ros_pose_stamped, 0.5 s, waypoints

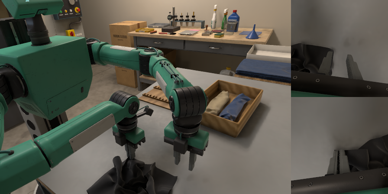R 519 -97 18, 0 0 -100, 97 -23 0, 3. L 714 -98 70, 0 -1 -100, 100 -8 0, 33. Base. Camera 827 -490 514, -45 76 -48, 88 48 -6
right_pose: {position: {x: 0.5192, y: -0.0973, z: 0.0185}, orientation: {x: 0.784, y: 0.621, z: -0.001, w: 0.002}}
right_gripper: {position: 0.0027}
left_pose: {position: {x: 0.7136, y: -0.0976, z: 0.0701}, orientation: {x: 0.735, y: 0.678, z: -0.001, w: 0.003}}
left_gripper: {position: 0.0331}
base: {forward: 0.0000, left: 0.0000, turn_left: 0.000}

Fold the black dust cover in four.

right_pose: {position: {x: 0.4860, y: -0.0954, z: 0.0235}, orientation: {x: 0.747, y: 0.665, z: -0.005, w: 0.002}}
right_gripper: {position: 0.0051}
left_pose: {position: {x: 0.6790, y: -0.1053, z: 0.0503}, orientation: {x: 0.725, y: 0.689, z: -0.001, w: 0.003}}
base: {forward: -0.0001, left: -0.0006, turn_left: 0.000}
